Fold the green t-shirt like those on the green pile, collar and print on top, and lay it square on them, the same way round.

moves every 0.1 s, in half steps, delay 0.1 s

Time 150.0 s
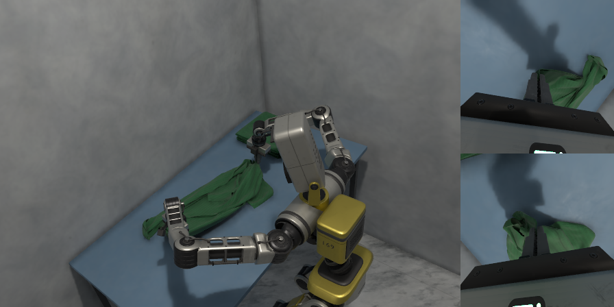C537 R498822644487599510576517437003e575753626 L407821531487599511430483570003e436755457

R507434496510500512500 L502434493512498513500
R507434496510500512500 L502434493512498511500
R507434496510500512500 L500434494512498511500e514480469
R507434496512500511500 L500434492510498512500
R507432496512500511500 L502432491510496512500
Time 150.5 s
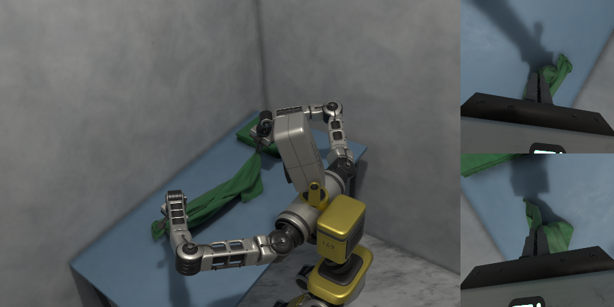C537 R500804643476595519573531439003e585748625 L408803529476595521431468565003e439750448

R507432494510500512500 L502432491512496511500
R507432496510500514500e528484490 L502434491512498511500
R507434496512500513500 L502434491512498511500
R507434496512500511500 L502432493512496511500
R507432496510500512500 L500432494510496512500
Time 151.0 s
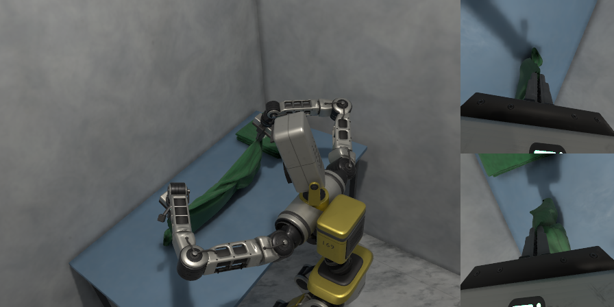C537 R502787642466590528569544443003e593745622 L408786527466590529434456560003e443747441

R507432496510500512500 L502432491510498512500
R507432496510500514500 L502432491512498511500e514486484
R507432494510500514500 L502432491512496513500
R509432495512500511500 L502432491512496513500
R509432495512500511500e514484490 L502432491512498511500
